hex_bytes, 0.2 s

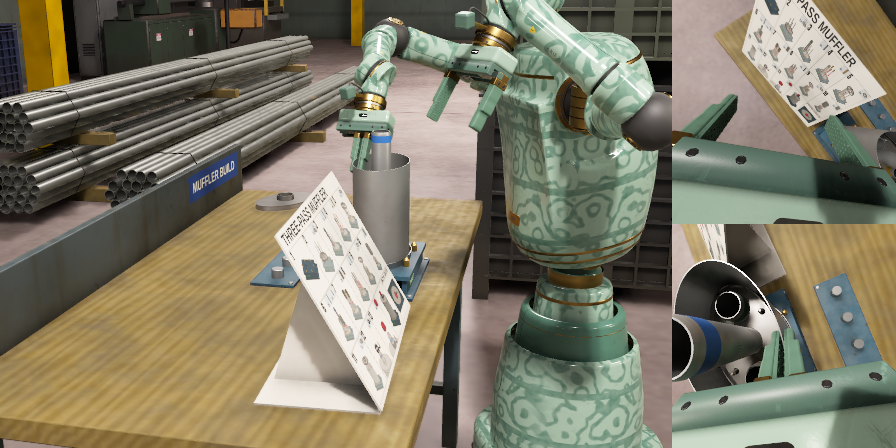R 40 371 1716, -20 86 -46, -92 1 40, 4. L 191 214 1366, -47 85 -24, -45 0 89, 110. Base. Camera 602, 0 28 96, 100 1 0

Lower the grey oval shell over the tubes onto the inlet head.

7DD7FB830800800800FFF800800800800800800000800800800
